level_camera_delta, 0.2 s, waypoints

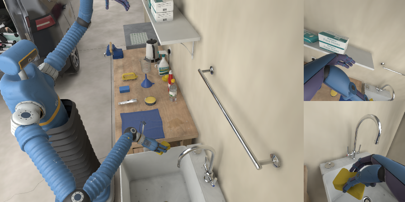R 1 1123 847, 54 78 33, 66 -15 -74, 41, tips 15 13 144, 24 69 142, 6 70 142, -9 32 69. L -222 374 1294, 43 53 -73, -79 -17 -59, 116, tips 15 27 139, 23 -111 142, 6 -111 142, -11 -112 137. Camera 1556, -4 65 76, 100 6 0

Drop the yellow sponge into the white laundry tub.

R482518451498493501498t499500500i499500499m500498499 L500500499
